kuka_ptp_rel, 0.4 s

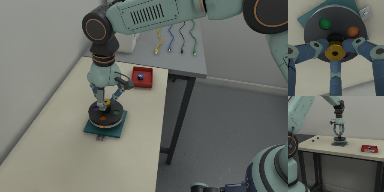R joints 6 27 77 1 65 -39, 553 -59 93, 1 -1 -100, 84 54 0, 23, tips 0 -20 146, 16 9 145, -17 9 145. Torso joints 157. Camera 392 411 547, 7 -76 -65, -98 -16 8

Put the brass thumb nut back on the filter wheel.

PTP_REL {A1 0.15, A2 0.13, A3 -0.23, A4 0.31, A5 0.28, A6 33.63}
GRIP(8.0)
